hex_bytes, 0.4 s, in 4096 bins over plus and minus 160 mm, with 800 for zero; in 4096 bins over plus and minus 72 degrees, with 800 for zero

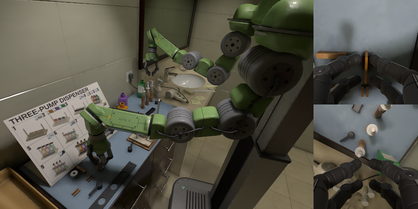R -9 411 1092, 0 100 0, -100 0 -3, 10, tips 18 -13 147, 18 12 146, -18 12 146, -18 -13 146. L -199 601 462, 0 100 0, 88 0 -47, 11, tips 18 13 147, 18 -14 147, -18 -15 146, -18 14 147. Base. Camera 650, 4 52 85, 100 -8 0

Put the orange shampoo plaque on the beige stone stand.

800800800800800800EC3800800800800800800800800800800800800800800800800800800FFF8007A18018008468018008388018007BB802800800800
